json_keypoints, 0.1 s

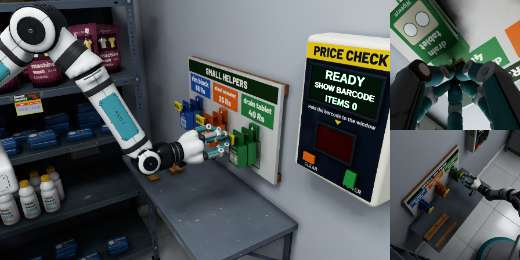R 707 -303 251, 99 -15 0, 0 -1 100, 13, tips 0 -15 146, 13 -4 146, 8 12 146, -8 12 146, -14 -4 146. Base. Camera 121 -956 663, 54 74 -40, 80 -60 -3
{"arm": {"points": [587.9, -285.5, 250.7, 706.6, -303.0, 234.5, 706.5, -303.3, 267.2], "thumb": [0.0, -14.6, 146.4], "index": [13.5, -4.3, 146.1], "middle": [8.3, 11.7, 146.2], "ring": [-8.2, 11.6, 146.0], "little": [-13.6, -4.5, 146.1]}, "base": [0.0, 0.0, 0.000]}

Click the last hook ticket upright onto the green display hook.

{"arm": {"points": [601.3, -287.7, 252.8, 720.0, -305.3, 236.4, 719.9, -305.5, 269.4], "thumb": [0.0, -14.6, 147.0], "index": [13.6, -4.8, 146.3], "middle": [8.7, 11.3, 146.4], "ring": [-8.9, 12.3, 146.5], "little": [-13.9, -4.9, 146.5]}, "base": [0.1, 0.0, 0.000]}
